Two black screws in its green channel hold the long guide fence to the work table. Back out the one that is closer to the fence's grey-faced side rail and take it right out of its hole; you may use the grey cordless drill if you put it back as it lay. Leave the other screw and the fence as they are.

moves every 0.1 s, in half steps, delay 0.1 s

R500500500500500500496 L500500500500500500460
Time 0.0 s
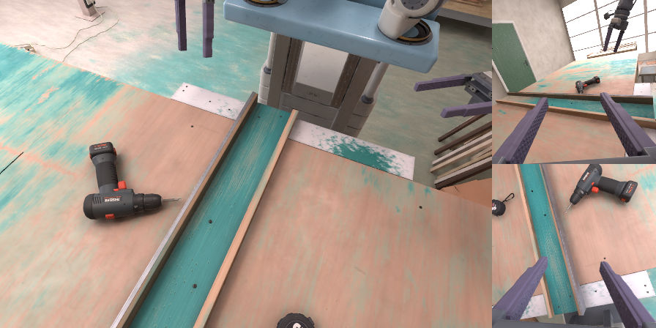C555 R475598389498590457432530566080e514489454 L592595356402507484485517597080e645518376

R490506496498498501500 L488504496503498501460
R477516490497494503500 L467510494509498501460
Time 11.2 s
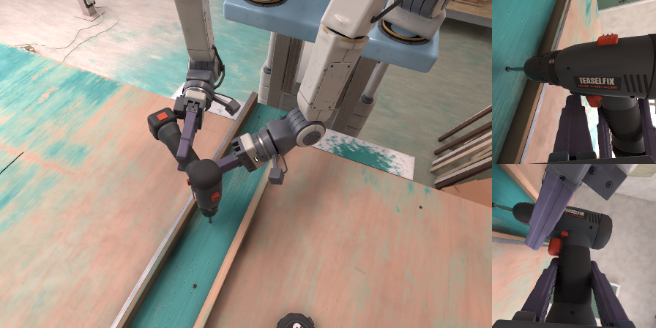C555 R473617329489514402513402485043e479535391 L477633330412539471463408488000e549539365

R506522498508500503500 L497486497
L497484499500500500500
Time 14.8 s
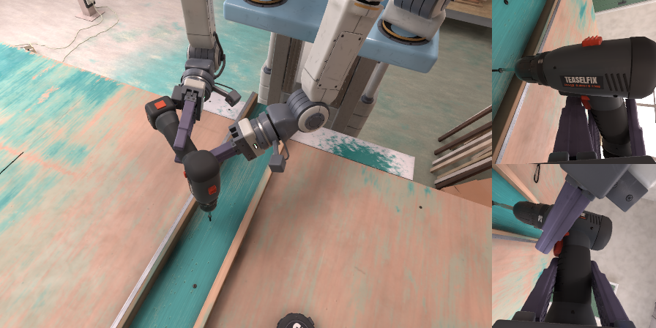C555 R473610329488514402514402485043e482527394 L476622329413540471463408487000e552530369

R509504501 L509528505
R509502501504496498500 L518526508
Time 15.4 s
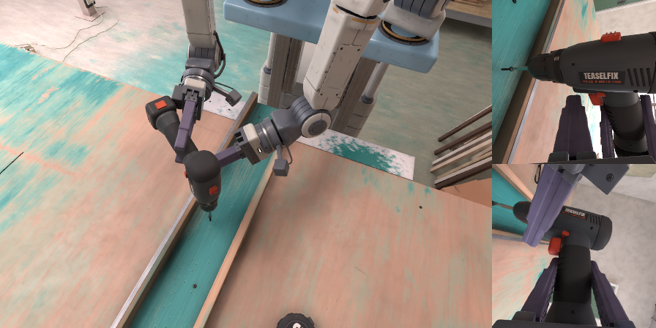C555 R473609328489515402515402484043e482527394 L479627331412539471463408488000e551533367

hold
hold
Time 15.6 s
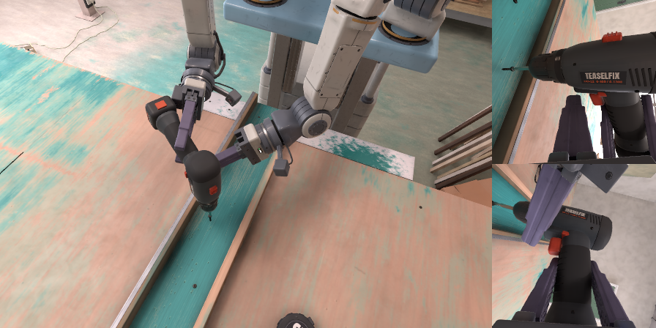C555 R473609328489514402515402484043e482527394 L479627331412539471463408488000e551533367

hold
R500498500 L517504506
R497494499 L535506512
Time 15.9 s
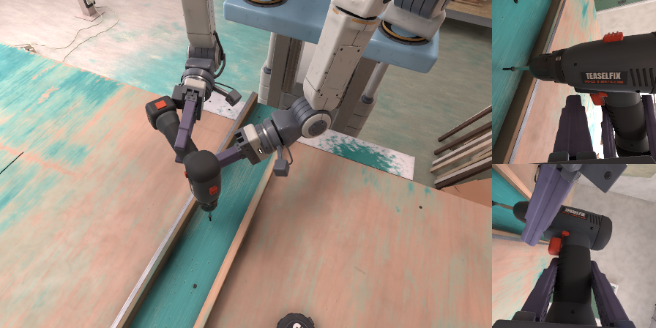C555 R473609328489514402515402484043e482527394 L479627331412539471463408488000e551533367

R497486497 L552510516
R495476498500500496500 L554510517497502499500
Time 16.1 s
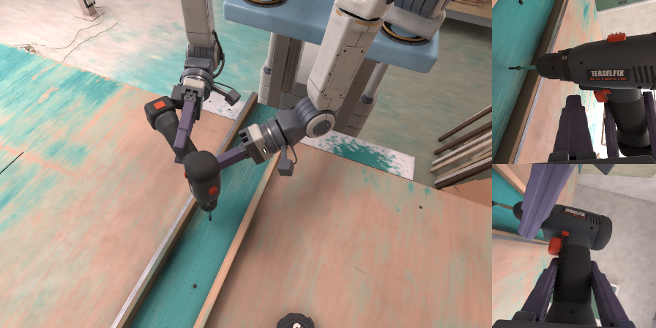C555 R473609328489515402514402483043e482526395 L482628332413539471463408488000e552533366

R485460495503502490500 L543512511490508496500
R471454492505506481500 L530512501480518489500
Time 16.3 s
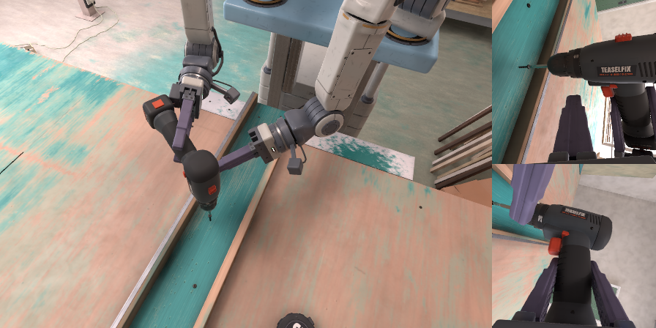C555 R473608328490517402513403482043e482525396 L487629333413539471462408489000e554532365

R446468490512510465500 L518516491469528482500
R423494490517512452500 L515518483460536475500
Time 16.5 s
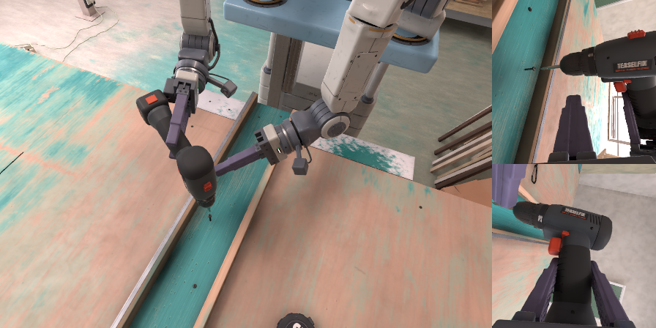C555 R470604327489520403508402480043e483521399 L489630333412540474459409496000e555533364

R403518496520516444500 L515522479455540473500
R392534505522518442500 L514520477450542473500
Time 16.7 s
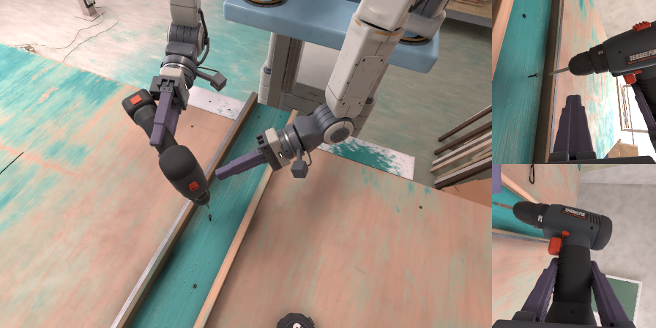C555 R464604326490527404493404474043e482517403 L490631331413544478453412512000e557533362

R389544515523518441500 L514522477449544471500
R388554522523518439500 L512522476449544471500
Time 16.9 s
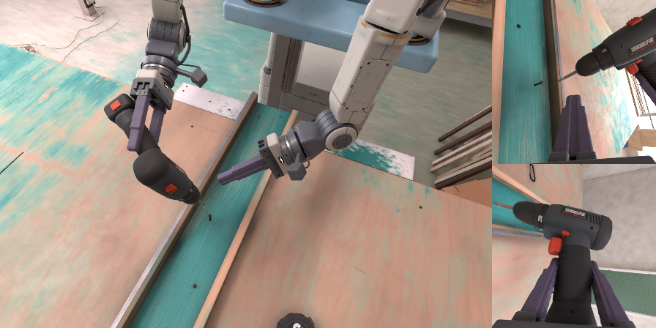C555 R455608326490535407475408468043e478517406 L491633329414548482449419530000e559533360

R391562529523518439500 L510522477451544470500
R394566532523518439500 L510524477452542472500
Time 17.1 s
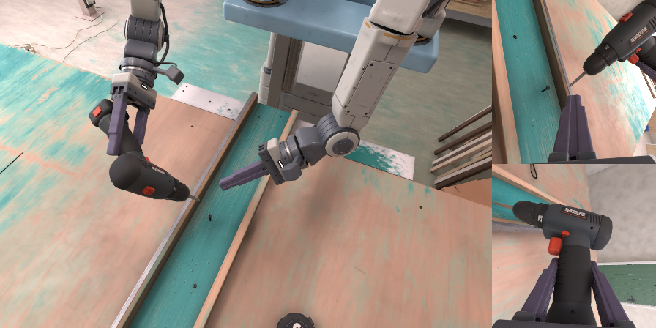C555 R445613328493543410459417463043e473518408 L492635327416552486448429548000e560533359

R403572537525518438500 L508524477452542472500
R410574539525518438500 L506524478450542473500
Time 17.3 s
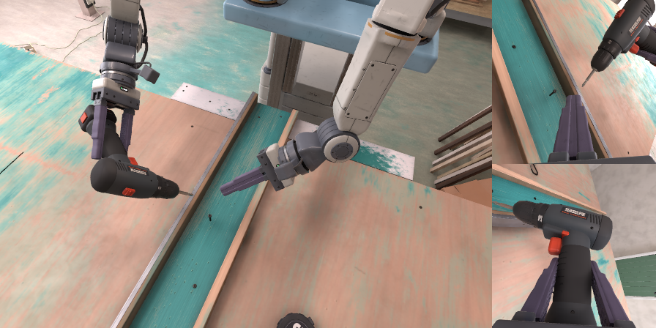C555 R437619331497550414443428460043e467522410 L493637325419557488449441563000e561534359

R425580539525518438500 L502522480449544471500
R437584536525518440500 L501524482451544470500
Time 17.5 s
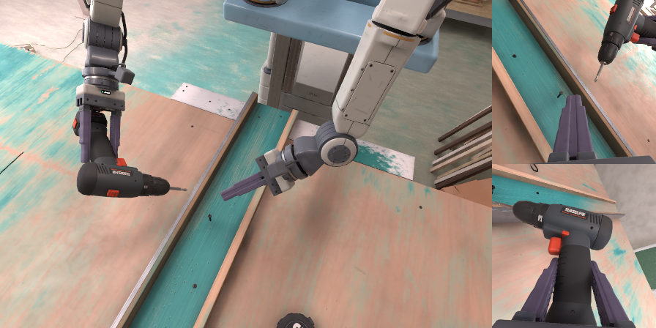C555 R429626334503557418430442458043e461527411 L493639323422562489454455577000e561534358

R455596533522518443500 L498524484451544470500
R469608530522516448500 L497522486452542472500
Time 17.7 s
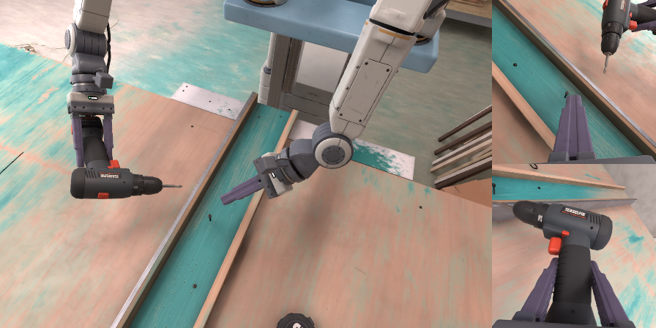C555 R424633337509562422420458457043e456534412 L493641322427567490462471588000e560534359

R484610524517514456500 L494518490458536476500
R494602517514512464500 L493516494466528481500
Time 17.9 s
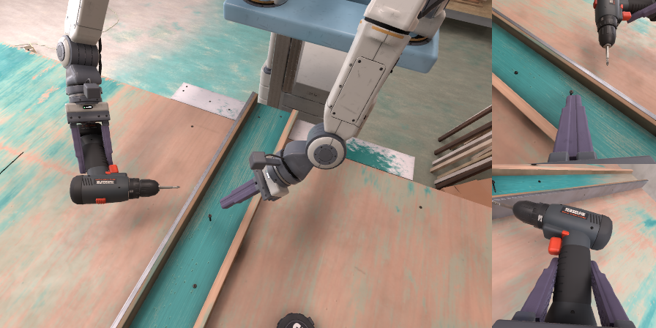C555 R422643339515565426413473459043e452542412 L493643321431571489471487595000e559535359

R498580512507508475500 L497510497480518489500
R500558506
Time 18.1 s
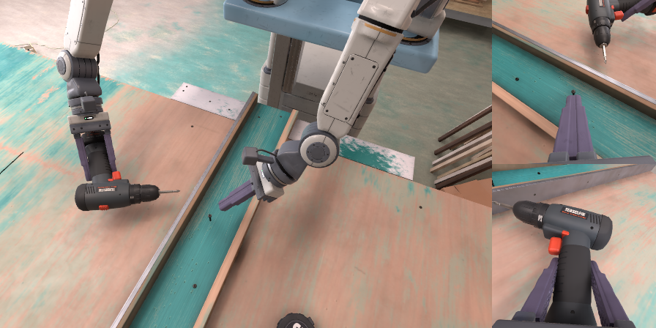C555 R421652340519567428409484461043e448550412 L492645320434574488478497598000e558535360

R501532502
L500498500
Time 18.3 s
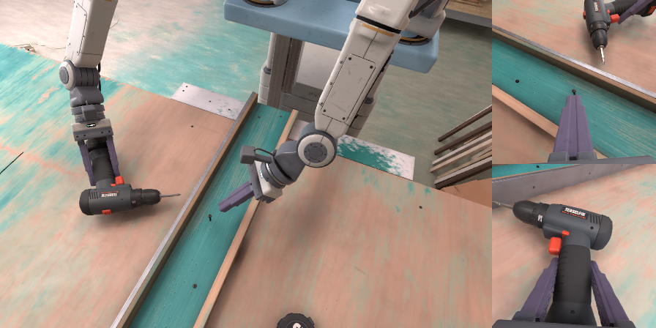C555 R421657341521567428409487462043e447556411 L492645320434574488481499598000e557536360

hold
hold
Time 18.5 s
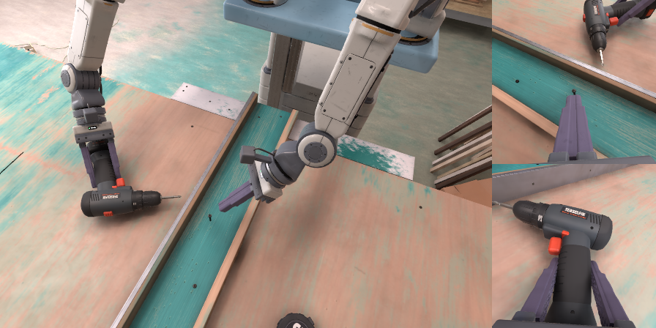C555 R421658341520567428408487462043e447558411 L492645320434574488481499598000e557536360

R501494502
hold
R501496502498500496500 L493506499498500501526
R499502503 L481520497
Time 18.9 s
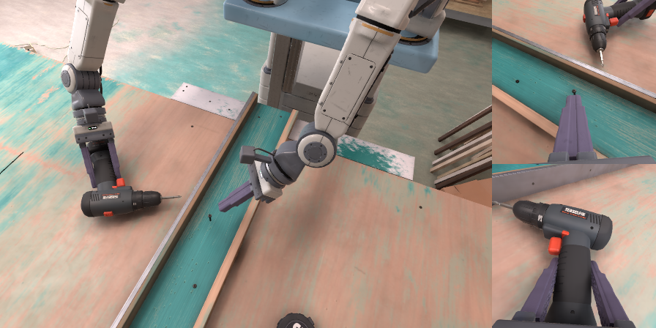C555 R421658341520567428408487462043e447558411 L492645320434574488481499598000e557536360

R499508503 L472532496
R500512504 L470536495
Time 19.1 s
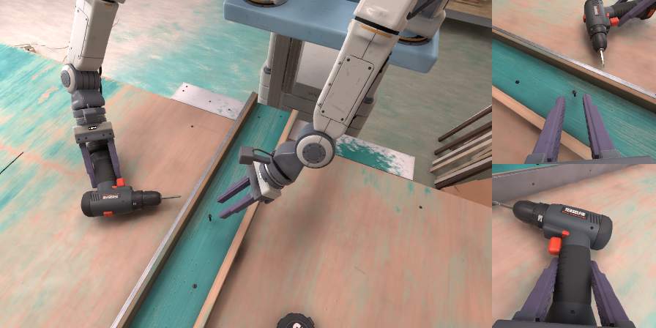C555 R421659341521567428408488462043e447559411 L491646320434574487481500598026e556537360

R499510503499502498500 L472532494
R499506503 L476528495
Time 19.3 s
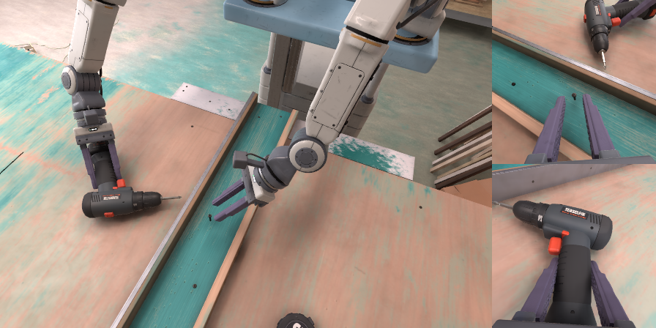C555 R421660341521567429408488462043e446560411 L488649319434574487481500598026e555540360

R501504502 L481522497
L487516499
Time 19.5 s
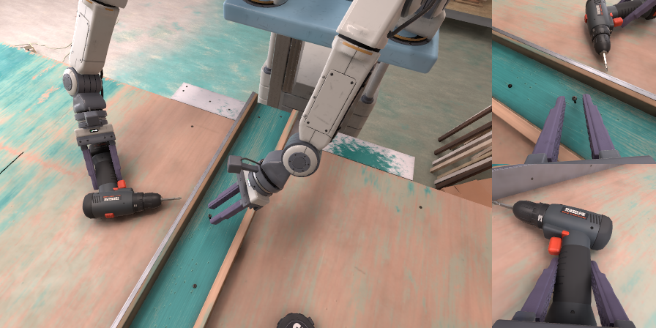C555 R421661341520567429408488462043e446561411 L486652319434574487481500598026e553543359

R501498502 L491508499
L496504500
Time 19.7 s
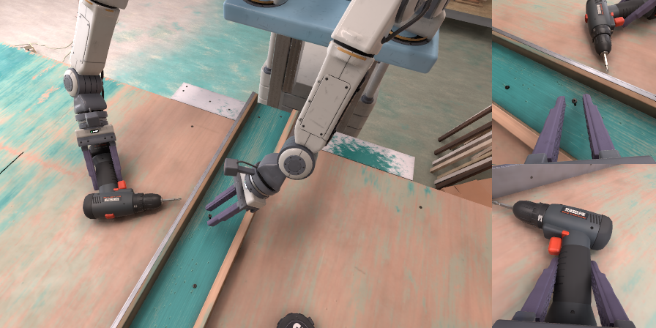C555 R421662341520567429408488463043e446561411 L485653319434574487481500598026e552545359

hold
hold
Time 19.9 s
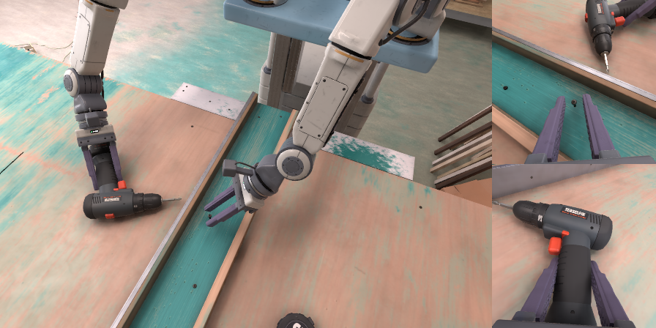C555 R421662341520567429408488463043e446561411 L484654319434574487481500598026e552546359

R501496502
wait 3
R500500500500500500533 L500498500500500500474
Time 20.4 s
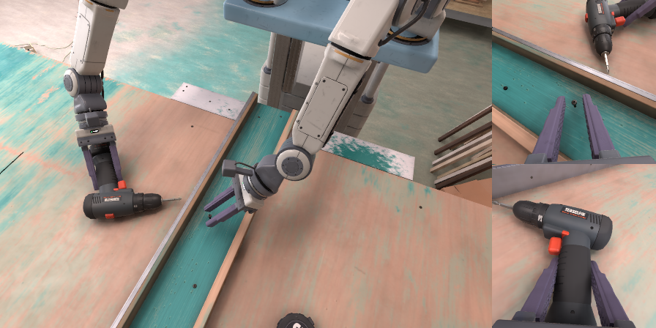C555 R421662341520567429408488463043e446561411 L484654319434574487481500598026e552546359

hold
hold
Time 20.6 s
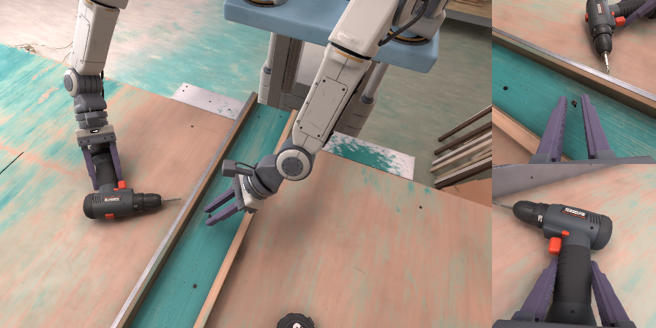C555 R421662341520567429408488463058e446561411 L484654319434574487481500598008e552546359

hold
hold
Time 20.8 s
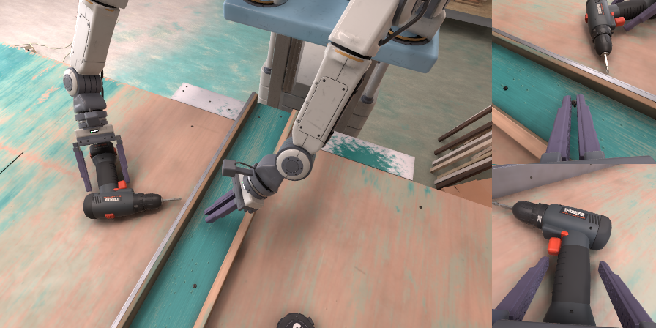C555 R421662341520567429408488463076e446561411 L484654319434574487481500598007e552546359

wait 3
R503502501
hold
hold
R500490511 L500492500
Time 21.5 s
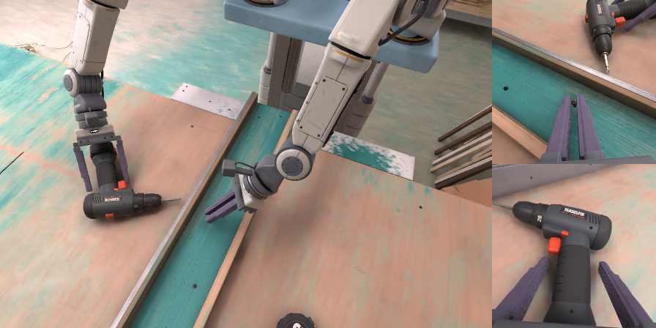C555 R421662341520567429408488463076e446561411 L484654319434574487481500598007e552546359

R496476523500498500500 L500484500
R489454537 L500468500
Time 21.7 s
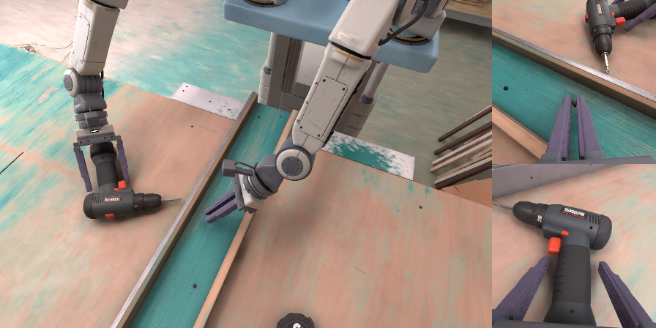C555 R421662341520567429408488463076e446561411 L484654319434574487481500598007e552546359

R486436545 L504454500
R485426549 L517438495
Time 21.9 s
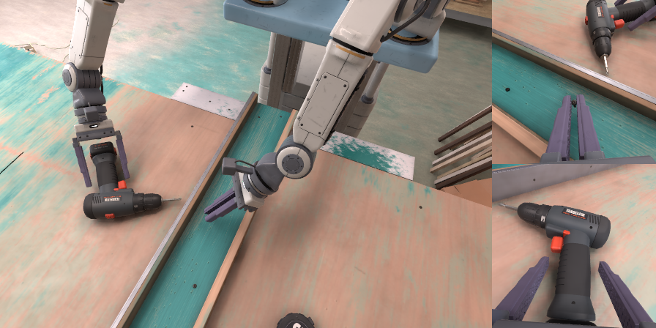C555 R421659344521567429408488462076e446558413 L484652318434574487481500598007e552544360

R485422549 L535428486
R487420548 L560444473
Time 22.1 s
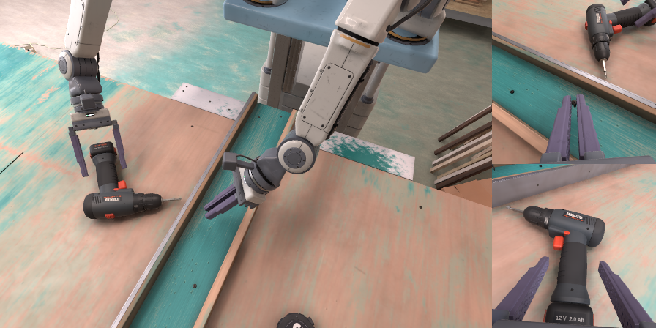C555 R419653348521567429408488462076e445552416 L485647318434574487481500598007e553540360

R488422544 L583468464
R489430537 L597490458
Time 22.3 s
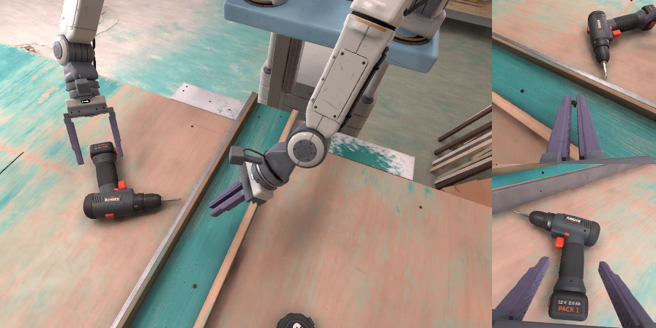C555 R418646352521567429408488462076e446546419 L489641316434574487481500598007e557535361

R492442529 L599504457
R495464519 L592526460
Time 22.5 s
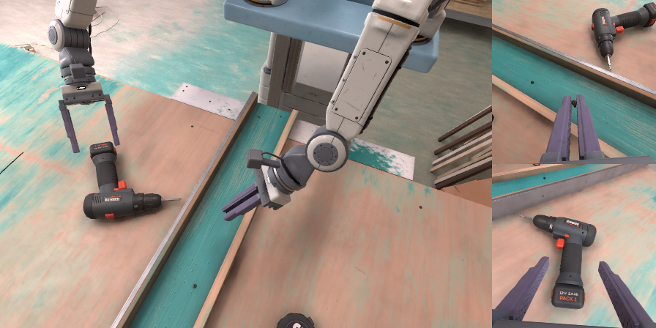C555 R417640356521567429408488462076e446541422 L497640313434574487481500598007e562533358

L579550466
L555568476
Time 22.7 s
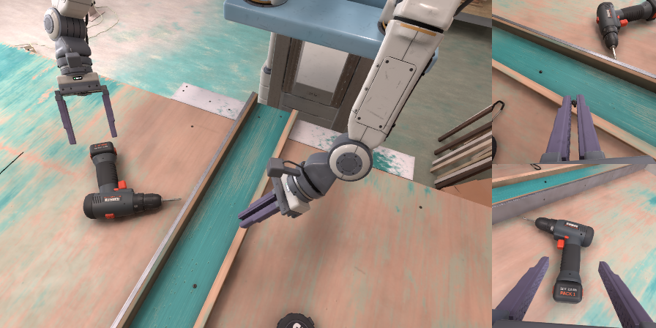C555 R417636358521567429408488462076e447538423 L505641310434574487481500598007e567534355

L533572486
L515564494
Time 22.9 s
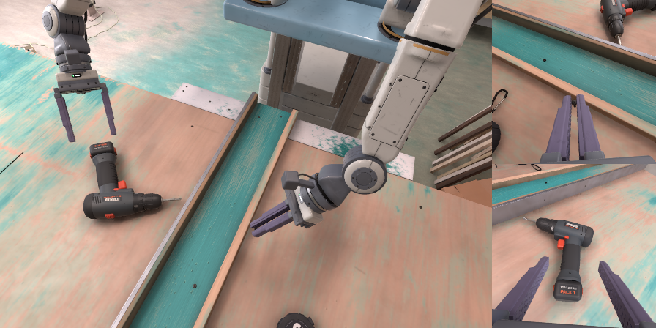C555 R417635358521567429408488462076e447537424 L511646307434574487481500598007e569538352

L508554499
L509538501
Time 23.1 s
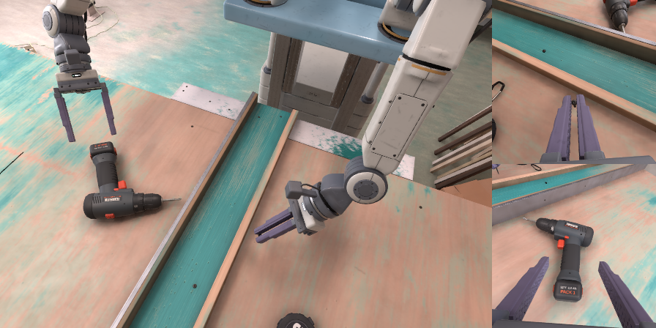C555 R416635358521567429408488462076e447537424 L512652306434574487481500598007e570542350

L514526503
L523516504
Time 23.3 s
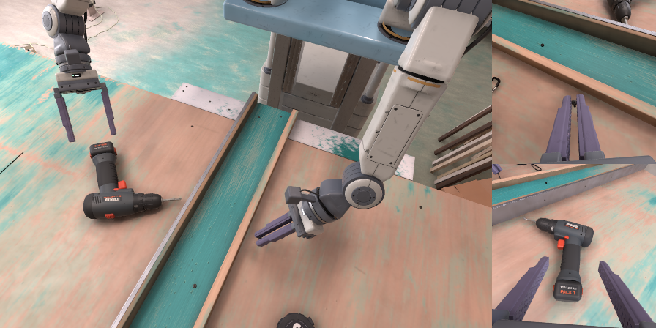C555 R417635358521567429408488462076e447537424 L513656306434574487481500598007e569545349

L528514506
L533516508
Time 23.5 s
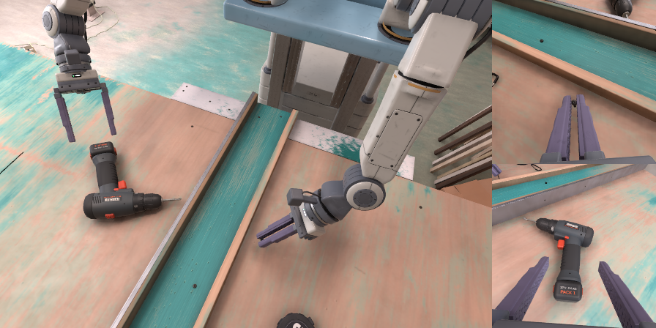C555 R417635358521567429408488462076e447537424 L514657307434574487481500598007e570546348

L535520507
L533526508
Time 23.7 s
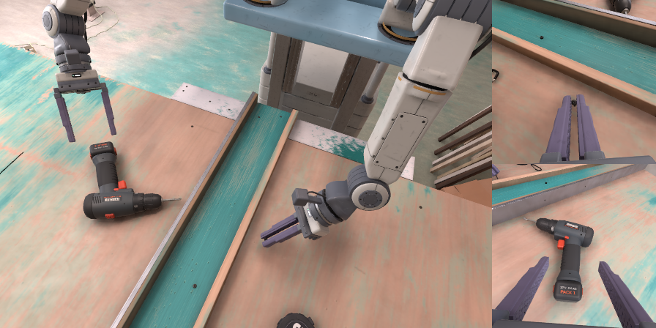C555 R417635358521567429408488462076e447537424 L517658307434574487481500598007e572546347

L527528508
L516524507
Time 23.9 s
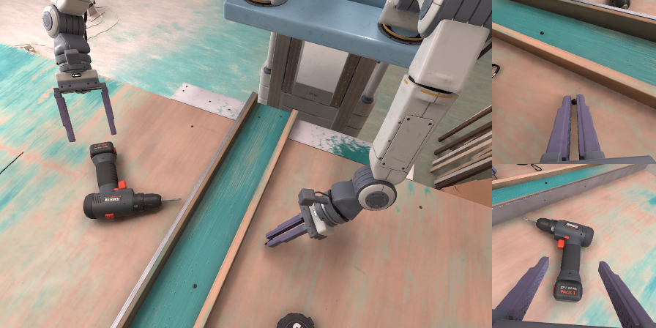C555 R417635358521567429408488462076e447537424 L520659307433573487481500598007e573547346

L508516503501500497500
L503510501
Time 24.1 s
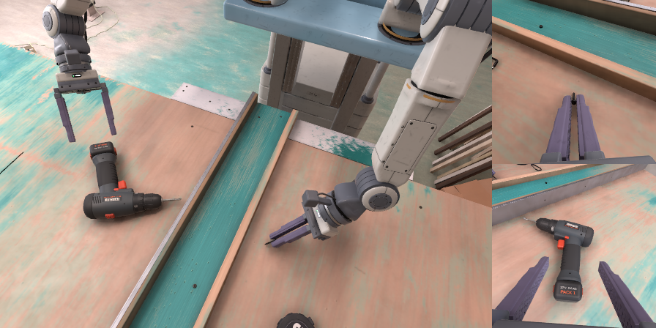C555 R417635358521567429408488462076e447537424 L522661308434574487481500598007e574548346

hold
hold
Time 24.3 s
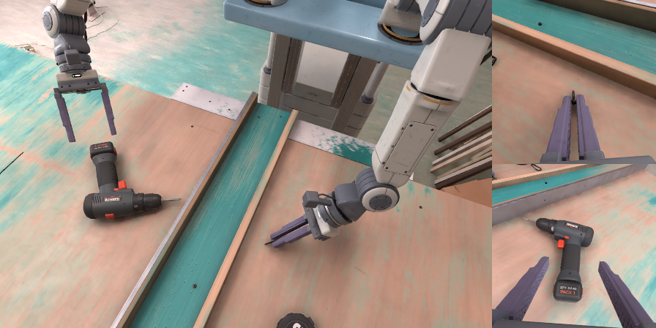C555 R417635358521567429408488462076e447537424 L522662308434574487481500598007e574548346

hold
hold
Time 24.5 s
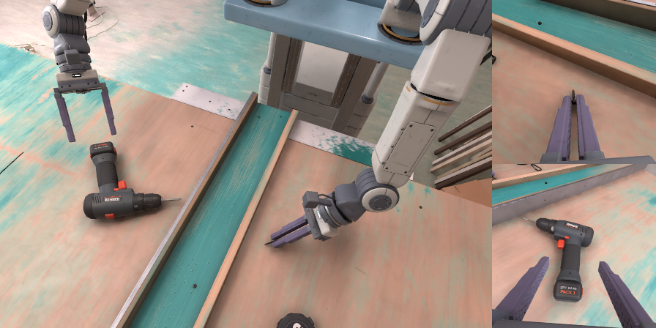C555 R417635358521567429408488462076e447537424 L522662308434574487481500598007e574548346

hold
hold
R499498498
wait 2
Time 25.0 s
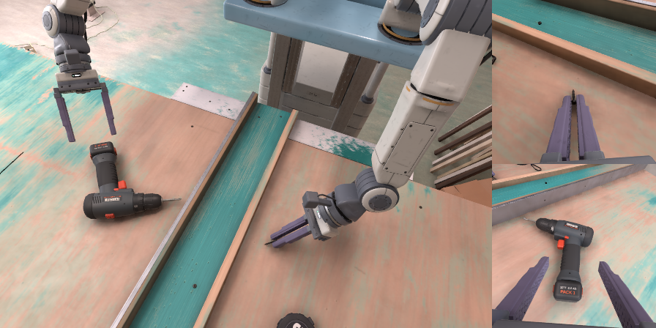C555 R416635358521567429408488462076e447537424 L522662308434574487481500598007e574548346

hold
L498502501500500500523
hold
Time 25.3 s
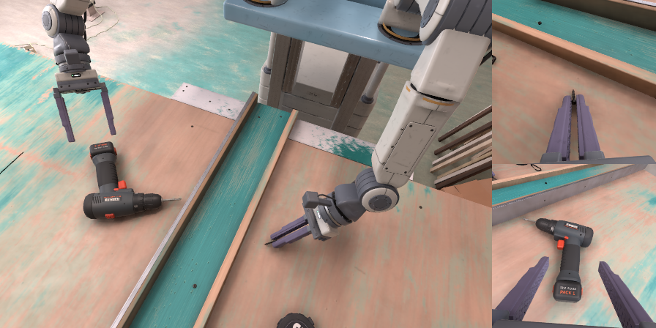C555 R416635358521567429408488462076e447537424 L522662308434574487481500598007e574548346

hold
hold
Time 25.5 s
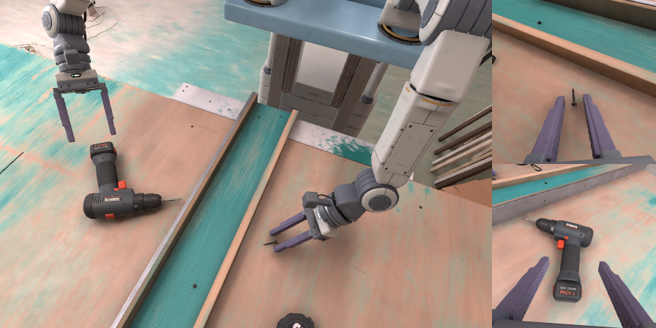C555 R416635358521567429408488462076e447537424 L522663308434574487481500598030e574549346

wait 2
L503496501
L507478501
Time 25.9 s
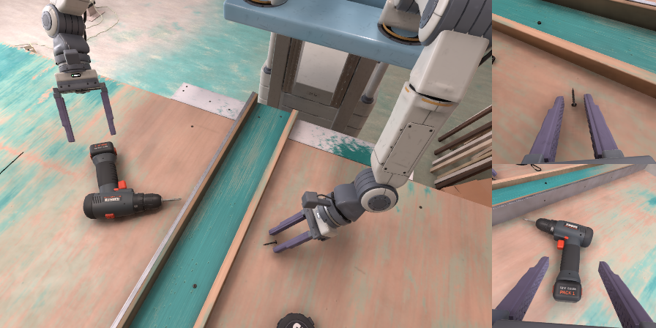C555 R416635358521567429408488462076e447537424 L522663308434574487481500598030e574549346

L514456503
L525426503
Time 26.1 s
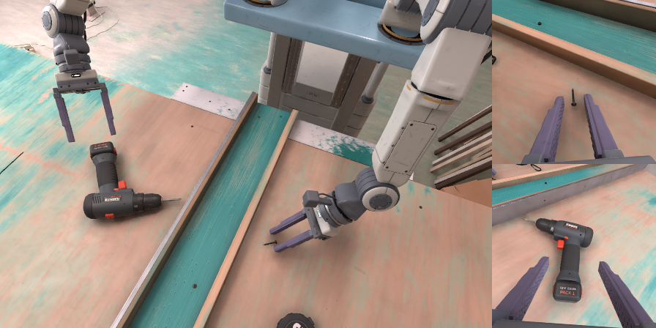C555 R416635358521567429408488462076e447537424 L523661308434574487481500598030e574548346

L533408508
L542398509
